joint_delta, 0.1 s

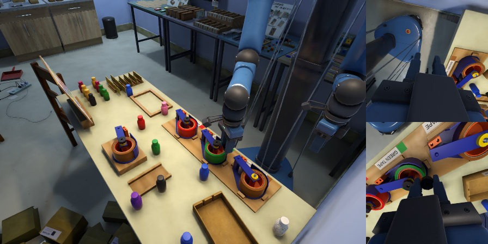R joints -32 22 78 0 -100 -126, 494 45 107, 0 0 -100, 37 93 0, 28. L joints 14 -23 136 0 -113 76, 274 264 152, 0 0 -100, 100 0 0, 29. Torso joints 779. Base. Camera 952 359 694, -47 -59 -66, -79 62 0

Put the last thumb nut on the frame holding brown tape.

R459539438504526451473 B500500500
